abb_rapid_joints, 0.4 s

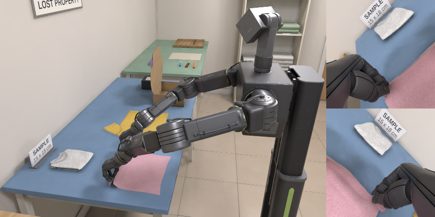R joints 69 17 -93 68 35 -56 72, 644 -51 41, 4 0 -100, 100 -1 4, 0, tips 12 34 105, 18 42 105, 3 40 106, -11 38 102, -23 40 92. L joints 85 30 -121 77 44 -38 81, 641 172 41, 4 0 -100, -100 1 -4, 0, tips 14 -34 104, 18 -44 106, 4 -40 104, -11 -38 102, -23 -39 92. Torso joints 753. Base. Camera 247 1091 821, 16 -89 -42, -98 -17 -1
T_ROB_R: MoveAbsJ [68.8,17.0,-93.2,68.5,34.8,-55.6,72.4], vmax, fine, tool0;
T_ROB_R: g_MoveTo 0.0;
T_ROB_R: Set_thumb [12.3,33.9,105.1];
T_ROB_R: Set_index [18.5,41.6,105.4];
T_ROB_R: Set_middle [2.8,39.8,105.9];
T_ROB_R: Set_ring [-10.6,37.9,101.7];
T_ROB_R: Set_little [-22.8,39.9,92.1];
T_ROB_L: MoveAbsJ [85.1,30.2,-120.8,77.0,44.4,-37.9,81.0], vmax, fine, tool0;
T_ROB_L: g_MoveTo 0.0;
T_ROB_L: Set_thumb [13.9,-33.7,104.2];
T_ROB_L: Set_index [17.8,-43.7,106.0];
T_ROB_L: Set_middle [4.1,-39.7,104.4];
T_ROB_L: Set_ring [-10.6,-38.2,101.7];
T_ROB_L: Set_little [-23.5,-39.4,91.8];
Set_torso [753.0];
Set_base [0.0,0.0,0.0];

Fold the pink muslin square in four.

T_ROB_R: MoveAbsJ [69.0,17.7,-93.1,69.7,34.6,-55.8,72.5], vmax, fine, tool0;
T_ROB_R: Set_thumb [17.8,71.6,82.3];
T_ROB_R: Set_index [14.4,19.3,92.8];
T_ROB_R: Set_middle [4.5,29.2,99.8];
T_ROB_R: Set_ring [-10.5,38.3,101.7];
T_ROB_R: Set_little [-22.7,39.9,92.1];
T_ROB_L: MoveAbsJ [85.3,30.9,-120.5,78.1,43.7,-38.2,81.5], vmax, fine, tool0;
T_ROB_L: Set_thumb [17.6,-68.0,83.0];
T_ROB_L: Set_index [15.5,-20.4,93.9];
T_ROB_L: Set_middle [4.2,-31.0,99.5];
T_ROB_L: Set_ring [-10.5,-38.4,102.1];
T_ROB_L: Set_little [-23.4,-39.4,91.8];
Set_base [0.0,0.1,0.0];
